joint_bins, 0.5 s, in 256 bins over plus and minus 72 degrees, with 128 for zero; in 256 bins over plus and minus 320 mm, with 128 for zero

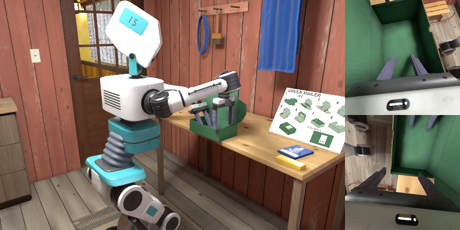R joints 108 29 -112 81 -72 80 -39, 534 -166 852, 1 0 -100, 100 -5 1, 116. L joints 83 20 -94 58 -60 62 -65, 585 10 779, -2 -58 -81, -100 4 0, 55. Torso joints 250. Base. Camera -591 -1115 1357, 60 75 -29, 78 -63 -1

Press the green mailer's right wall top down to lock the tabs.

130 128 130 127 129 131 128 231 130 129 128 130 128 129 130 110 128 128 128 128
